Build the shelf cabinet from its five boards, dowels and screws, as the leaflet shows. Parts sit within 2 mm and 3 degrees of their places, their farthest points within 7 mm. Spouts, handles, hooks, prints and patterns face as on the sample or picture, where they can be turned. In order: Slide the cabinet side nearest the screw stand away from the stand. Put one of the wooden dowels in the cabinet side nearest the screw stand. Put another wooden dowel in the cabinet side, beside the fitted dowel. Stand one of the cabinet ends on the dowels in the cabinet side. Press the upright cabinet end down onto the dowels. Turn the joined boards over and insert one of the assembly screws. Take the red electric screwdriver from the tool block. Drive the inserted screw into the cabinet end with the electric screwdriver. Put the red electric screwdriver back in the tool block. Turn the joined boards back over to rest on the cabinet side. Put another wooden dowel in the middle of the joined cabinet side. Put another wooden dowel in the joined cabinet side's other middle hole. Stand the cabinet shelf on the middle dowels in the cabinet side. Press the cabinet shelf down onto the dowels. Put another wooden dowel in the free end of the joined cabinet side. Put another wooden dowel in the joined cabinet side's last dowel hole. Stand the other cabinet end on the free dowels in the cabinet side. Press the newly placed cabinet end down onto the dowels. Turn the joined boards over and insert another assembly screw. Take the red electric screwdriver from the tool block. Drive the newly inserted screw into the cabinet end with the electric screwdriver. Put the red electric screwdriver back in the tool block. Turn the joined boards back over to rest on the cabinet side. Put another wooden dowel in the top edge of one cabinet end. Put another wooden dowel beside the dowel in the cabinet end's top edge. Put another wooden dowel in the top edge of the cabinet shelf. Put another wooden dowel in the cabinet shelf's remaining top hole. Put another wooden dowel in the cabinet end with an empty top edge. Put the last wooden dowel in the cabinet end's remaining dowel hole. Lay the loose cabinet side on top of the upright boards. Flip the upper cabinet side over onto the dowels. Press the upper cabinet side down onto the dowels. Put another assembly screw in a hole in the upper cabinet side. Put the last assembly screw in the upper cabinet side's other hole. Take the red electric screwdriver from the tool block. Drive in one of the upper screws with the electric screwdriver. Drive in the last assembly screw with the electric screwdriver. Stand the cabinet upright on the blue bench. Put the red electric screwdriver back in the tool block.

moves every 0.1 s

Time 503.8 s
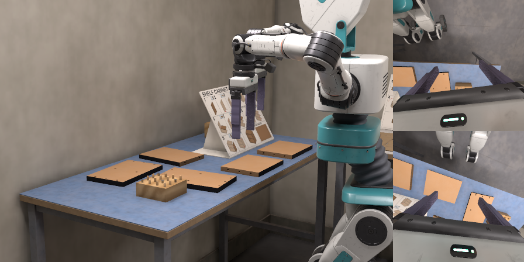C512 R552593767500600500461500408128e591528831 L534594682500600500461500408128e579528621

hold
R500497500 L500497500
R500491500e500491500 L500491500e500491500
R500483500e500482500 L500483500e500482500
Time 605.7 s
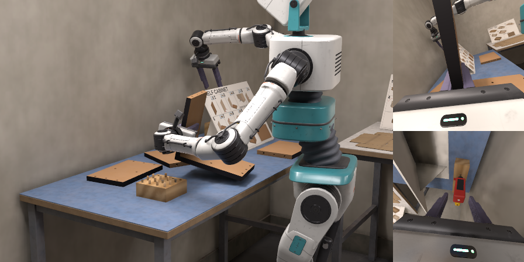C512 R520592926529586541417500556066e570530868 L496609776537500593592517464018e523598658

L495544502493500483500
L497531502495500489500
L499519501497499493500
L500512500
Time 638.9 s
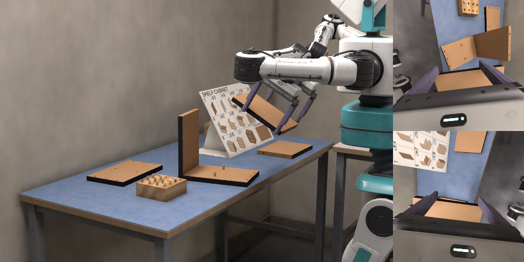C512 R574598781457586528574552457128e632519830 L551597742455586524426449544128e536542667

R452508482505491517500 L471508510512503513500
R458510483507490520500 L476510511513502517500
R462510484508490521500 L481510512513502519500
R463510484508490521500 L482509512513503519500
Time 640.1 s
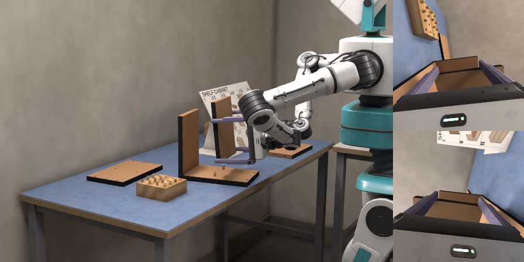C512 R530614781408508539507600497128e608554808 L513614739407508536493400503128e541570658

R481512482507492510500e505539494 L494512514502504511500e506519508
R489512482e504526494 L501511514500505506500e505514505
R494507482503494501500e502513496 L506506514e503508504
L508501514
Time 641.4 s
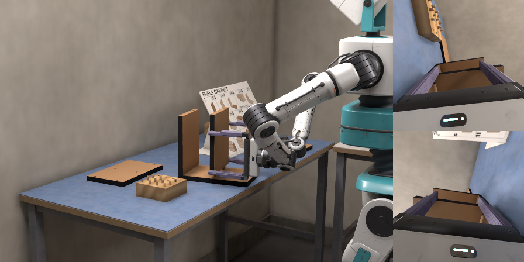C512 R526623781407499537499600500128e613575808 L510623738406500535500400500128e545580660

R497508482e502508497 L508507514
hold
R497503482 L508502514
L508502514498505500500
hold
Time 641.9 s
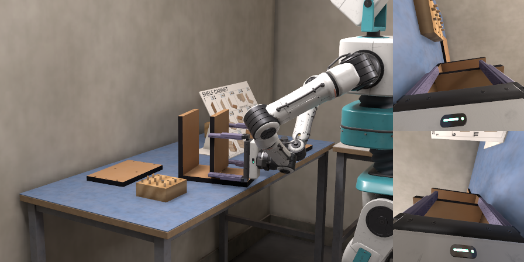C512 R526625781407499537499600500128e615577808 L510625738406499535501400500128e545581661

R498502483 L508501513498505500460
R499501488502495498500 L506501508498504500460
R501501494501496499500e505502506 L503500502499503500460
R503500501501498499500e510506510 L500499495499502500500
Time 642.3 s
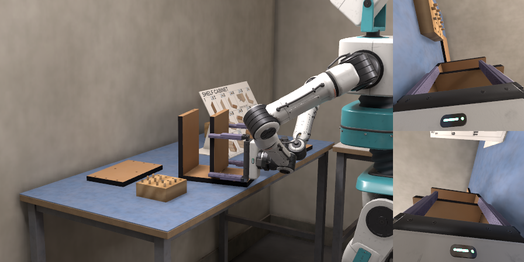C512 R527625781406500535500600500128e616578809 L510625738407500536500400500115e545581660

R504497507 L497497490500500500460
R506493512500500500500 L496489490501499500460
R509487512 L497479494500500500460
R514476511 L498463497500500500460e493479488
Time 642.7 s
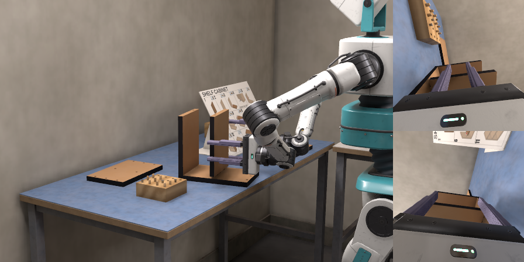C512 R530621786406500535500600500128e619577815 L509618735407500536500400500036e544577655

R518468511 L499449499500500500460e492472486
R516472510 L500440499500500500474e493469484
R511480506 L499438499500500501500e495470484
R505489503 L499442499e497474486
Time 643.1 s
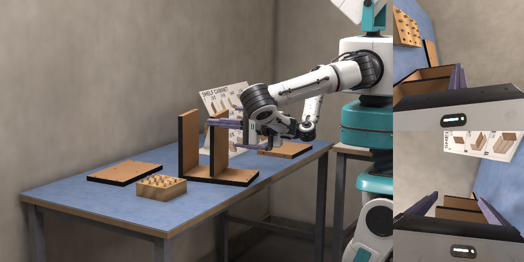C512 R536610789406501535501600500128e623569824 L508592734407500536500400500000e541564648

L500450501e497477491
R500500500 L502467510e495486505
L504482522e493496523
L507493538500500501500e491504540
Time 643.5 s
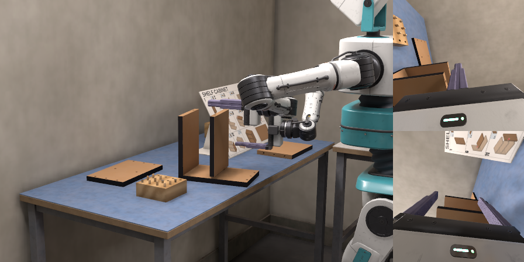C512 R536609789406500535500600500128e623568824 L509579739407500536500400500000e539558651

L510499549e494510555
L510502548e497509552
L509504539
L506511524
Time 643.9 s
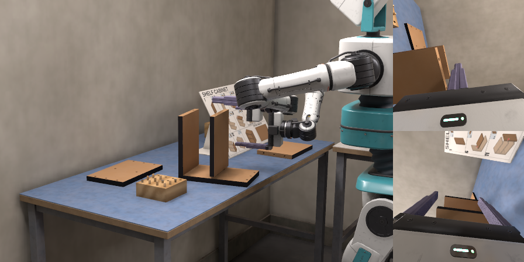C512 R536610789406500535500600500128e623568824 L514580760407499536501400500000e538562672

L502518510
L500519503
L500518500
L500516500
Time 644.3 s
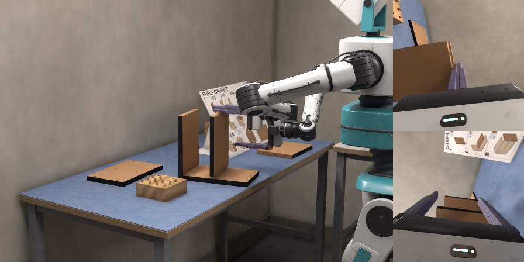C512 R536609789406500535500600500128e623568824 L514588761407499536501400500000e540567676

L500516500
L500516500e501503502
L500522500
L500524500
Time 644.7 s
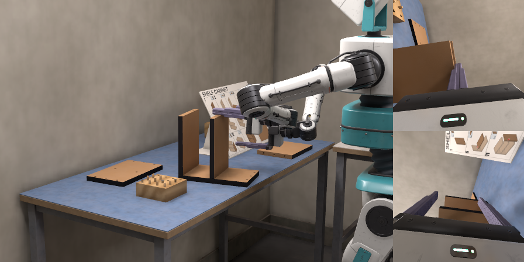C512 R537609789406500535500600500128e623568824 L514590761407496536504400498000e540568676

L500528500
L500529500
L500530500
hold
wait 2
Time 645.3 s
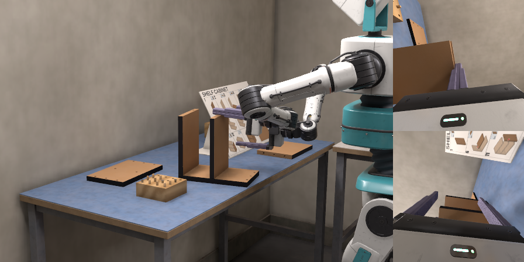C512 R537609789406500535500600500128e623568824 L514590761407494536505400497000e541569677

hold
R495503502
R494504503
R495503503
hold
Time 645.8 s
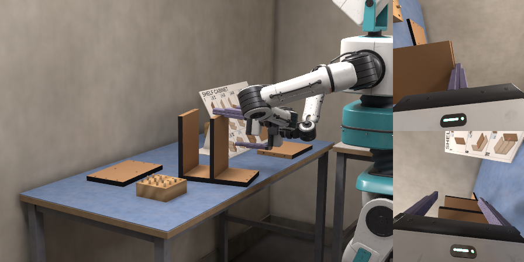C512 R536609789406500535500600500128e623569824 L514590761407494536505400497000e541569677

hold
hold
R502499507498501495500 L500519500
R508494513495501489500 L500508500
